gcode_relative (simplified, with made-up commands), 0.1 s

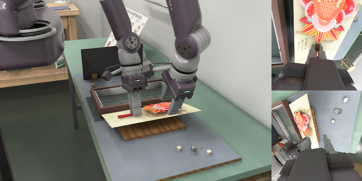R 412 -220 158, 0 40 -92, 0 -92 -40, 44. L 350 -103 82, 2 -27 -96, 3 -96 27, 14. Base. Camera 100 -819 524, 30 85 -44, 94 -33 0

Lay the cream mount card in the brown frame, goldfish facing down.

T1 G91 G1 X-9.7 Y12.9 Z8.9 A4.1 B0.0 C0.0 S43.7
T2 G91 G1 X-0.3 Y1.2 Z4.3 A-3.5 B0.2 C0.0 S0.0
